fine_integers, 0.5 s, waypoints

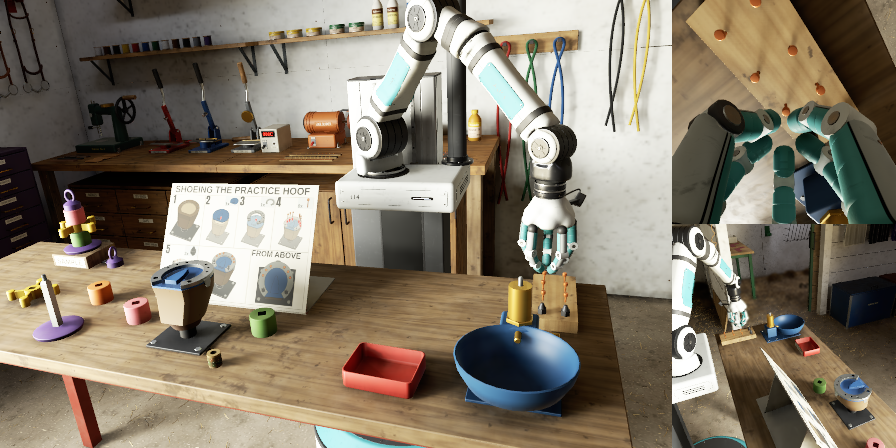R 358 437 108, 0 0 -100, 100 -2 0, 20, tips 0 -18 146, 17 -5 147, 11 15 146, -10 14 146, -17 -6 146. Base. Camera 1463 436 596, -87 -37 -33, -36 93 -9
35791,43685,10816,22467,21921,-4,1985,0,-1806,14634,1729,-544,14662,1050,1461,14649,-1042,1434,14650,-1715,-570,14635,0,0,0

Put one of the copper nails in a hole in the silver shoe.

36632,43335,5054,22405,22043,40,2004,0,-1823,14678,1739,-556,14608,1094,1420,14671,-1070,1458,14666,-1665,-560,14635,-5,21,-1
